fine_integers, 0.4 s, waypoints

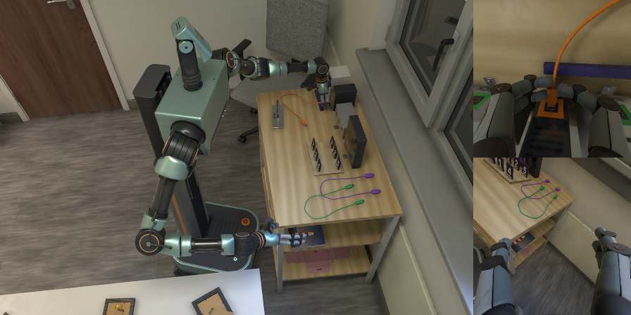R 446 -246 142, 61 62 -49, 79 -47 38, 126, tips 0 -75 146, 12 74 147, -12 74 147. L 491 602 39, 17 -5 -98, -28 96 -10, 7, tips 0 15 130, 12 -7 131, -12 -13 131. Base. Camera 547 -1024 1558, -21 60 -77, 97 25 -8
44622,-24611,14223,-20882,-15115,-14800,12610,0,-7488,14559,1152,7362,14674,-1151,7362,14674,49070,60186,3899,-4269,29422,-1094,739,0,1468,12964,1152,-683,13073,-1152,-1280,13091,0,0,0

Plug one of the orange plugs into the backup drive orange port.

44622,-24611,14223,-20941,-15104,-14730,12610,0,-7487,14559,1152,7361,14675,-1152,7361,14675,50088,60240,3899,-4278,29467,-1120,0,0,-52,12007,1152,610,12314,-1151,6,12427,0,0,0
